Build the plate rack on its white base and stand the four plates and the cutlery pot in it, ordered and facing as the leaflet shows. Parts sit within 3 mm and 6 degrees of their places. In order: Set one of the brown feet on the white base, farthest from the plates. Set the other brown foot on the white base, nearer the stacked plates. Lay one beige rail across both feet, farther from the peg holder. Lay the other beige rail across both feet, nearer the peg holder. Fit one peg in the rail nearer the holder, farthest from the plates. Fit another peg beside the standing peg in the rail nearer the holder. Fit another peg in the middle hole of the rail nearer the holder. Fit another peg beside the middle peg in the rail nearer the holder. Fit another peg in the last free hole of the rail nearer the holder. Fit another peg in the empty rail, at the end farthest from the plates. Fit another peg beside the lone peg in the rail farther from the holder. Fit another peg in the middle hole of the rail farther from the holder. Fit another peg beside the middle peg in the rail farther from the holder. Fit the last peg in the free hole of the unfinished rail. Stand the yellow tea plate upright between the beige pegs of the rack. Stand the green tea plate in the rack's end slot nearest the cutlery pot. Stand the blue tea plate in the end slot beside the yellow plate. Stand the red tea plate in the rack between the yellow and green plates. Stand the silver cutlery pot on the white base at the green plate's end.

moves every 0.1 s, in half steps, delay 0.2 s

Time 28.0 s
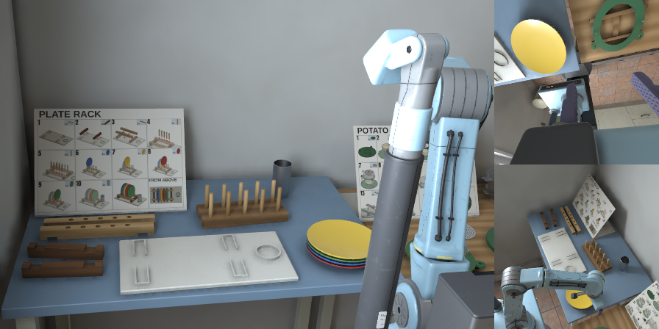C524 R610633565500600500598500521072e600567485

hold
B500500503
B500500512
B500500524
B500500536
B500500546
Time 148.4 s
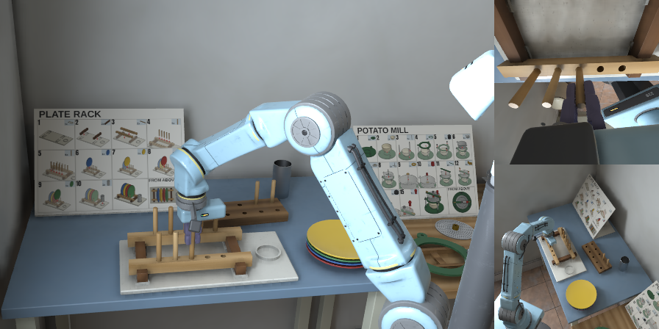C524 R480676522500600499592501539010e539584484

hold
hold
R500500500500500500500
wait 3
R501500502500500500515
R501500502500500500510
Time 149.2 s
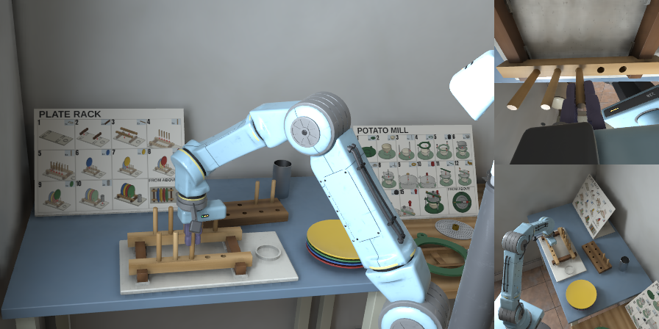C524 R480676522500600498592501539010e539584484

R500500500
hold
R500496500
R498480501502500499500
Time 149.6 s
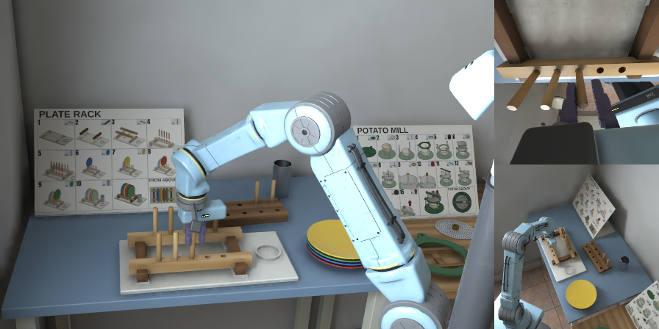C524 R481676522499600498592501539020e539584484

R498456504
R502432511502500499500
R510422524502500499503
R525446552
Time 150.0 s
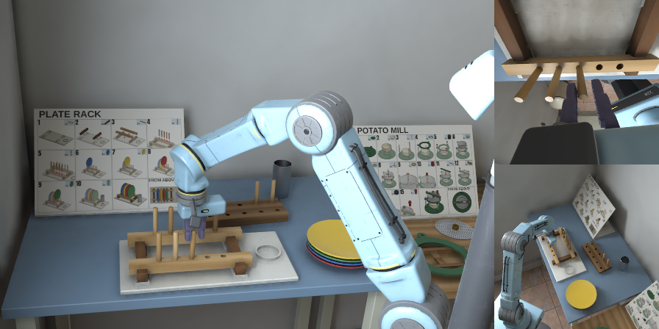C524 R480667524500600499592500539020e542581482

R537482578
R542500594
R544504597
R543508593
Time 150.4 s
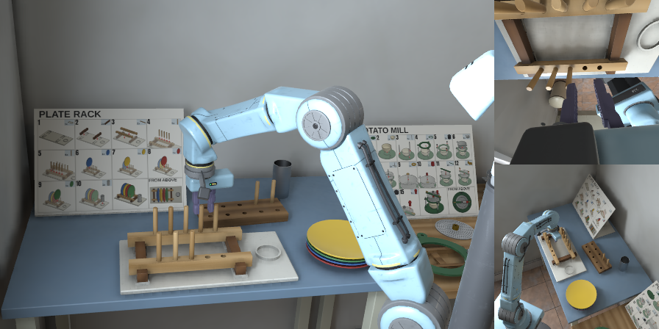C524 R487660539500600500592500539023e545582488

R543508596
R542506594
R543506593
R543506593
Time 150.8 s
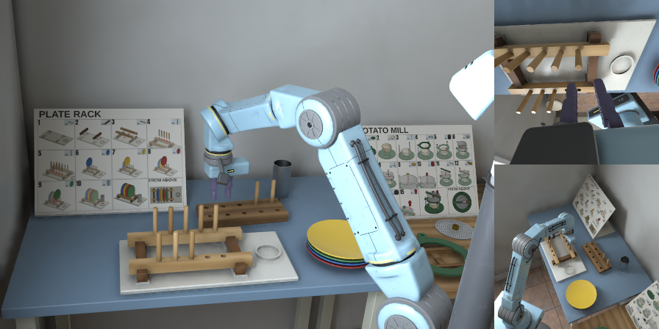C524 R496662560500600500592500539023e546586500

R543506596
R543506596
R543506593
R543506593
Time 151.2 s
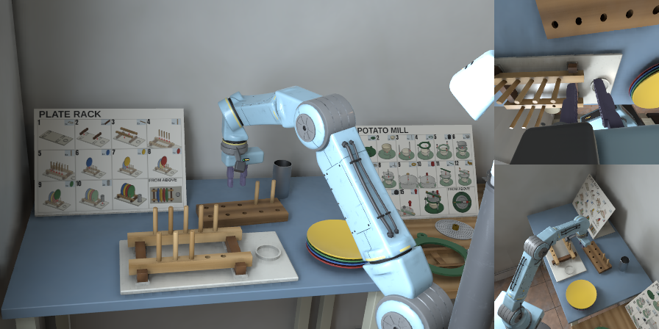C524 R505663579500600500592500539023e547594513

R541508592
R539516586
R536526577
R522534550
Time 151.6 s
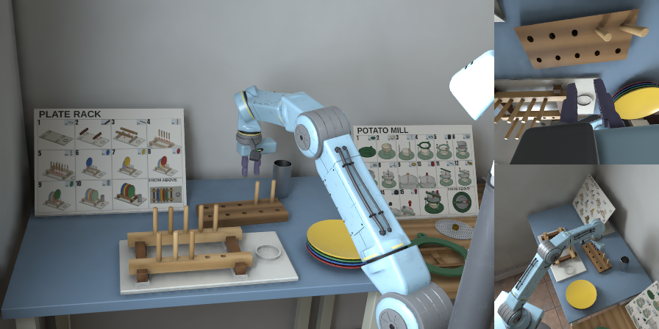C524 R514664600500600499592500539023e549607528

R510540524
R501526506
hold
hold
